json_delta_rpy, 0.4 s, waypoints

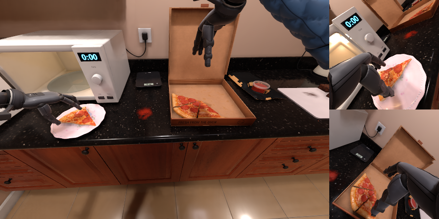R 577 -153 1186, 0 0 -100, 100 0 0, 96, tips 17 -13 122, 29 106 124, 6 107 125, -18 107 121. L 538 383 976, 15 -9 -98, -82 55 -17, 76, tips 17 -6 125, 28 -97 126, 6 -100 125, -17 -98 121. Camera 160 -3 1318, 75 -4 -66, -5 -100 0

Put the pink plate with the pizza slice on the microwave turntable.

{"right": {"position": {"x": 0.2, "y": 0.0, "z": -0.1}, "rotation": {"roll": 0.0, "pitch": -0.1, "yaw": 0.0}}, "left": {"position": {"x": -67.3, "y": 14.2, "z": -1.8}, "rotation": {"roll": -4.8, "pitch": -8.7, "yaw": -3.6}, "grip": 0.80, "thumb": {"thumb_x": -0.2, "thumb_y": 0.2, "thumb_z": -0.6}, "index": {"index_x": -0.2, "index_y": 2.7, "index_z": -0.7}, "middle": {"middle_x": 0.0, "middle_y": 4.5, "middle_z": 0.1}, "ring": {"ring_x": 0.2, "ring_y": 1.2, "ring_z": 0.0}}}
